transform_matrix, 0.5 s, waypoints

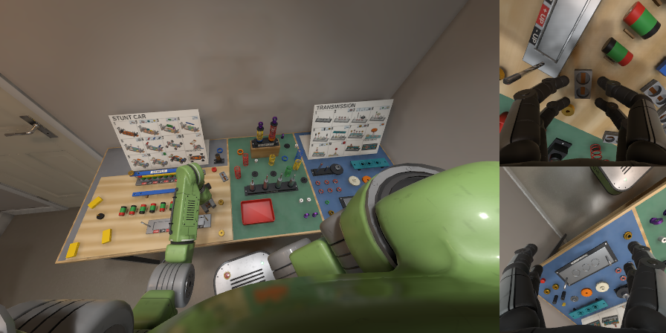R 112 -566 178, 0 0 -100, 68 73 0, 126, tips 18 -74 147, 18 74 147, -18 74 147, -18 -74 147. L 430 91 49, 0 0 -100, 93 36 0, 40, tips 18 28 147, 18 -28 146, -18 -28 146, -18 28 146. Base. Camera 99 -22 793, 52 -16 -84, -29 -96 0
right matrix: -0.731 0.683 0.000 0.112 0.683 0.731 0.000 -0.566 0.000 0.000 -1.000 0.178; gripper: 0.126; thumb: 0.018 -0.074 0.147; index: 0.018 0.074 0.147; middle: -0.018 0.074 0.147; ring: -0.018 -0.074 0.147
left matrix: -0.365 0.931 -0.002 0.430 0.931 0.365 0.001 0.091 0.002 -0.001 -1.000 0.049; gripper: 0.040; thumb: 0.018 0.028 0.147; index: 0.018 -0.028 0.146; middle: -0.018 -0.028 0.146; ring: -0.018 0.028 0.146
base: 0.000 0.000 0.000

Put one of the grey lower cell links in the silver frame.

right matrix: -0.731 0.683 0.000 0.112 0.683 0.731 -0.001 -0.566 -0.001 0.000 -1.000 0.178
left matrix: -0.365 0.931 -0.003 0.430 0.931 0.365 0.001 0.091 0.002 -0.002 -1.000 0.026; thumb: 0.018 0.028 0.146; index: 0.018 -0.028 0.147; middle: -0.018 -0.028 0.147; ring: -0.018 0.028 0.147
